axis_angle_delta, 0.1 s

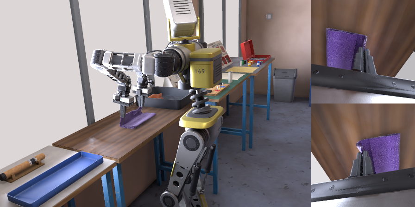R 423 -176 67, 15 0 -99, -99 2 -15, 3. L 428 26 68, 15 -1 -99, 99 -2 15, 3. Base. Camera -530 1356 614, 46 -84 -29, -88 -47 -7

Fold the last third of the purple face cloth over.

right position: -2.8 0.2 0.1; rotation: -0.01 -1.00 0.01 4.0; gripper: 0.0
left position: -2.7 0.1 0.2; rotation: 0.00 -1.00 0.07 4.0; gripper: 0.0
base: 0.0 0.0 0.0
